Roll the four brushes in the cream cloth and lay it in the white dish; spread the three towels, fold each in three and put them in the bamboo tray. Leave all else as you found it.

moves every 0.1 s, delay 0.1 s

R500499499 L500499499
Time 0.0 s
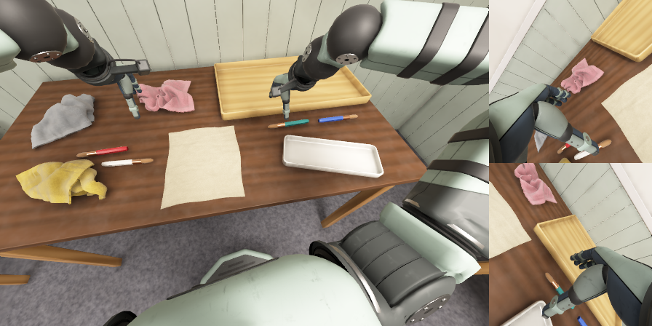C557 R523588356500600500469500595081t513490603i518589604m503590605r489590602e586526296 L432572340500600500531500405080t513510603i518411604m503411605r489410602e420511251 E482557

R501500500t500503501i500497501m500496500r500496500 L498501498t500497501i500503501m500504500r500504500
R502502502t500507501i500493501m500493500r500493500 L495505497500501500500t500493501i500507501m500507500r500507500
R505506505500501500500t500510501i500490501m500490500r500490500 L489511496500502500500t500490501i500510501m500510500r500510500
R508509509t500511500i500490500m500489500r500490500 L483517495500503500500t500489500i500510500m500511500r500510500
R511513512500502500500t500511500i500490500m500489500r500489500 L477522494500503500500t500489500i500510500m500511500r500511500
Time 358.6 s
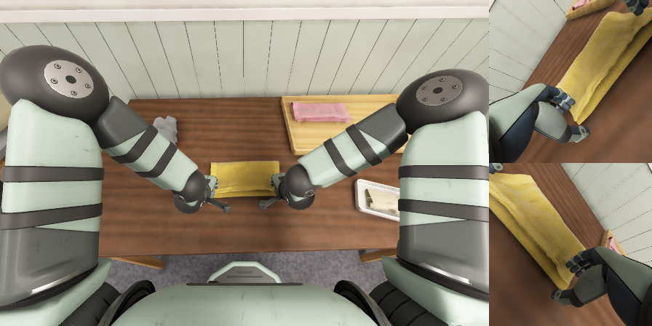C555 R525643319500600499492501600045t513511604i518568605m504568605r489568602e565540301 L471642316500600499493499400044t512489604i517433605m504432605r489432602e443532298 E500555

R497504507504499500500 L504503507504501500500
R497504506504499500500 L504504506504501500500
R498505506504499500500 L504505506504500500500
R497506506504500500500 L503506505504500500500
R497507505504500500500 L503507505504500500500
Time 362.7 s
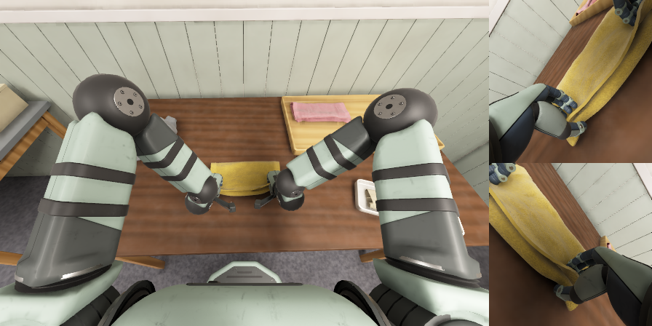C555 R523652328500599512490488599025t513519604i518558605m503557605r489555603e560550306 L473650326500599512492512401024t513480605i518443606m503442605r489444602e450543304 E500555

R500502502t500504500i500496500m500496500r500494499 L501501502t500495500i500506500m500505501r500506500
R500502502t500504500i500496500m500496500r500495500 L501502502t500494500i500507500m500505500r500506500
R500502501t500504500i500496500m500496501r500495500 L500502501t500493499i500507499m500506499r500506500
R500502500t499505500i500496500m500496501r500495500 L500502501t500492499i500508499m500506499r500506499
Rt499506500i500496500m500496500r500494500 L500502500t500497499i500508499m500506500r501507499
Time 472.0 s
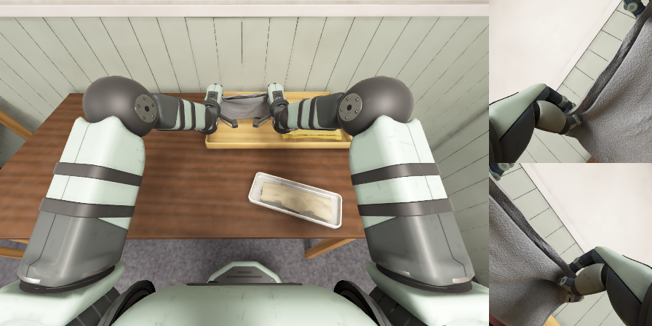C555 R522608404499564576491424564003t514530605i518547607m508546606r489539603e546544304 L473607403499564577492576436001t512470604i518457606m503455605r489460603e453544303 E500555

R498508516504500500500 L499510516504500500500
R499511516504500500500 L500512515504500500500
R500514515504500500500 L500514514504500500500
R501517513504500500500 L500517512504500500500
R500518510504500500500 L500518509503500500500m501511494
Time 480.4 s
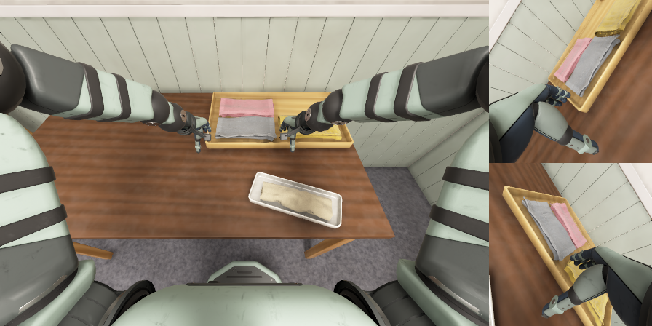C555 R536617355500600499478501597081t513490603i518589604m503589605r490589602e565520286 L461616354500600498479498402080t513510603i518411604m503410605r490410602e435519286 E500555

R517486473500496500500 L486486474500504500500
R516486473500496500500 L486487474500504500500
R515486473501496500500 L486487474500505500500
R515486474501496500500 L486487474500505500500
R514487476500496500500 L487488476500504500500
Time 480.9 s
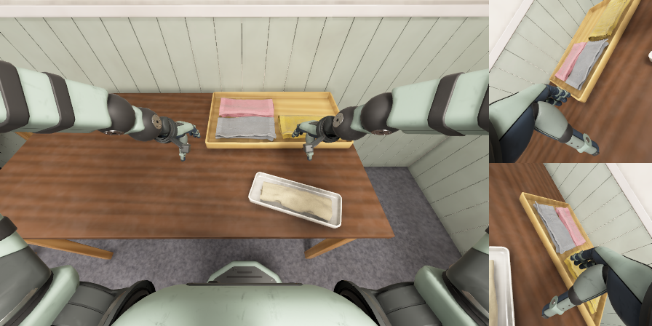C555 R544609341500600500470500595081t513490603i518589604m503589605r490590602e576513273 L454610341500600499471499404080t513511603i518411604m503410605r490410602e426512273 E500555

R513489479500496500500 L489489479501503500500
R509493485500497500500 L492492485500502500500
R505495491 L496495491500501500500
R502498496 L498498496
hold
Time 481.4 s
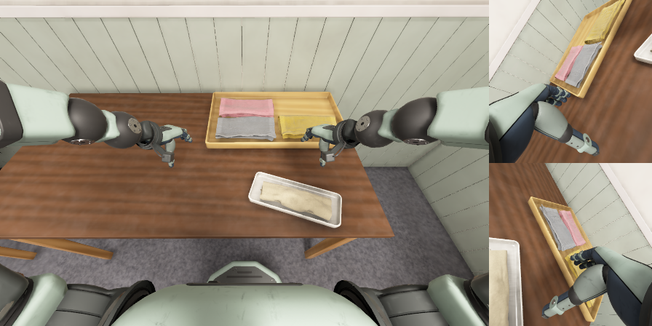C555 R549605334499600500465499594081t513490603i518589604m503589605r490590602e583511263 L450606333500600500467500406080t513511603i518411604m503410605r490410602e419509264 E500555

hold
hold
hold
hold
hold
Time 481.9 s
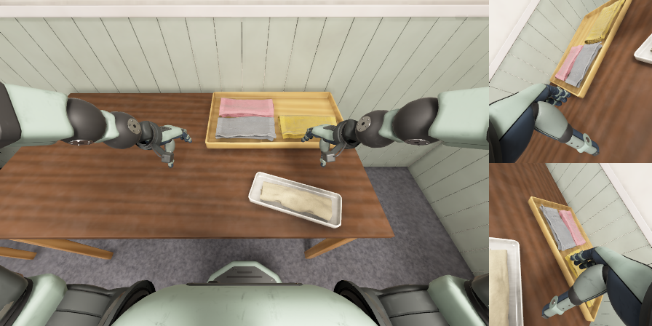C555 R549605334500600500465500594081t513490603i518589604m503589605r490590602e583511262 L450606333500600500467500406080t513511603i518411604m503410605r490410602e419509263 E500555

hold
hold
hold
hold
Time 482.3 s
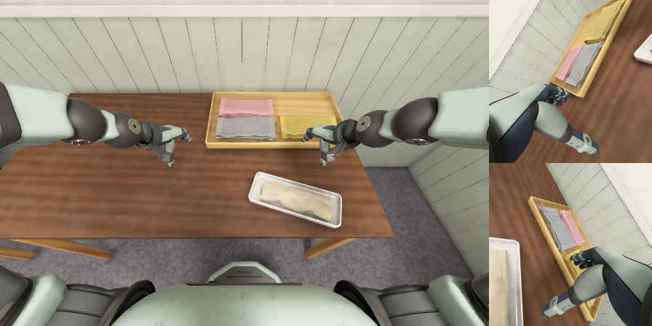C555 R549605334500600500465500594081t513490603i518589604m503590605r490590602e583511262 L450606333500600500467500406080t513511603i518411604m503410605r490410602e419509263 E500555

hold
hold
hold
hold
hold
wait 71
done
